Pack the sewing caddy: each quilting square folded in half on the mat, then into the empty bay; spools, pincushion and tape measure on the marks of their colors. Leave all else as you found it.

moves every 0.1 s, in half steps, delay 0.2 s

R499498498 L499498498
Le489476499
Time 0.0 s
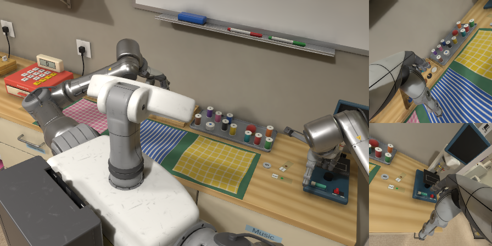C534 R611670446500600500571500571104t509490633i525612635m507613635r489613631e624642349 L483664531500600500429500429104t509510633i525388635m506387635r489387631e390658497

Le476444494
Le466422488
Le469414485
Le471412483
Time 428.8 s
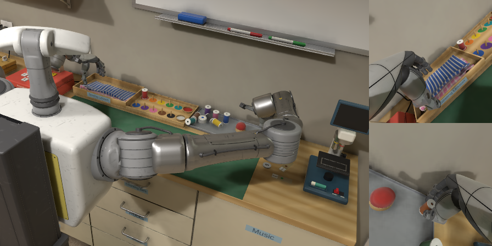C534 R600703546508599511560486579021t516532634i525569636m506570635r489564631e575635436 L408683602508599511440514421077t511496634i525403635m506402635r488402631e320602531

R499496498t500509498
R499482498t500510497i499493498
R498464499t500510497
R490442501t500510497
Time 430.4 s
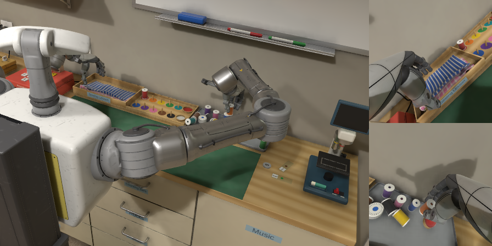C534 R554686563508599512555486582020t516533634i526568636m507569635r489562631e568628453 L408683602508599511440514421077t511496634i525403635m506402635r488402631e320602531

R410496534500494500500t500514496
R411496538500496500500t500512497i499492498
R413498539500496500500t500510497m500497499
R414498541500494500500t500510498i499493498
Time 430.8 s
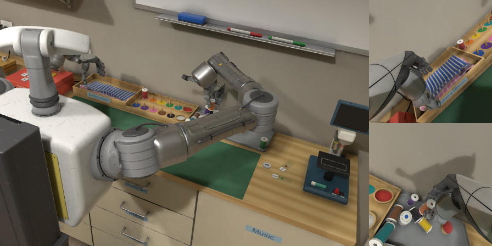C534 R537686570507599512552486584020t516532634i525568636m507569635r489562631e561628465 L408683602508599511440514421077t511496634i525403635m506402635r488402631e320602531

R416500542500494500500t500510498
R417498546500494500500t500510498
R417498548t500510497
R417500548500496500500t500510497
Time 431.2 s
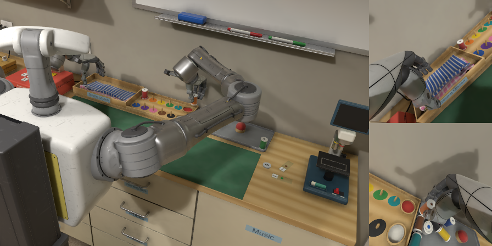C534 R519686580507599511549487586020t515532634i525568636m507569635r489562631e551629478 L408683602508599511440514421077t511496634i525403635m506402635r488402631e320602531

R417500548500494500500t500511497
R417502548502494499500t500513497i499492498
R419502546502496499500t500515496i499491497m500496499
R419502546t500515496
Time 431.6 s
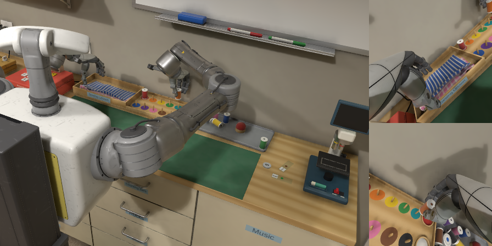C534 R501686591506599511546488588020t516532634i525568636m507569635r489562631e536630491 L408683602508599511440514421077t511496634i525403635m506402635r488402631e320602531

R418504544502498499500t500514496
R423512538t500514496
R434518532502498499500t500514496
R452520521t500514496
